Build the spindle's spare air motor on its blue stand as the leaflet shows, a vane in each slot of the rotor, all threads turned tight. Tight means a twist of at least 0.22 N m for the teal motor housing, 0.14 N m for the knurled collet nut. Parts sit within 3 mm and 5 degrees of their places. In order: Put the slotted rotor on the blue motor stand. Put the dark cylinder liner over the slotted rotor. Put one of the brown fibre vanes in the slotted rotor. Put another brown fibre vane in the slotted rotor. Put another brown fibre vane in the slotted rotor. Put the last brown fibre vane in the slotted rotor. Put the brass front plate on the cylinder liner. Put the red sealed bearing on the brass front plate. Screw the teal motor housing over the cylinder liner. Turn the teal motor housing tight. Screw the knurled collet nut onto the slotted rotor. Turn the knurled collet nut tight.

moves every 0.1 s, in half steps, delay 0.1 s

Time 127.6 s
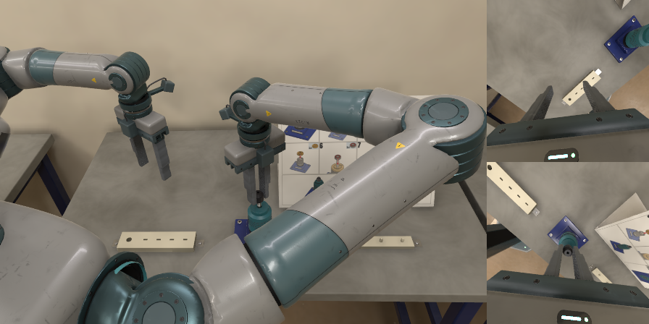C540 R496664410500600500581500558024e561583357 L432656430500600500577500437077e350594449

R499510498
R499510498
R499512498
R497512499
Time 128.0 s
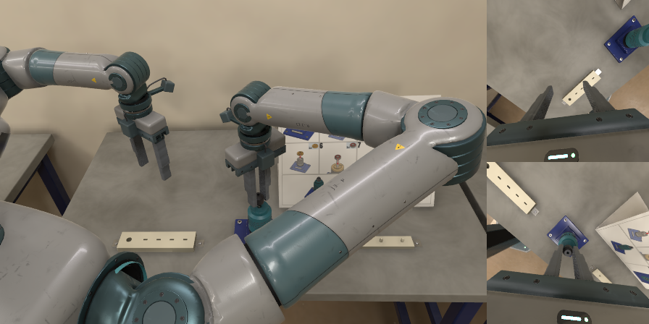C540 R496666410500600500581500558024e561584357 L432656430500600500577500437077e350594449

R497508499
hold
R499498498
hold
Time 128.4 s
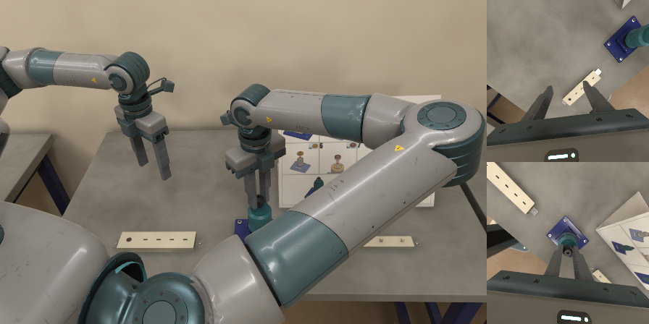C540 R497667410501600500581499558024e561585357 L432656430500600500577500437077e350594449

hold
hold
hold
hold
R496498498500546500500
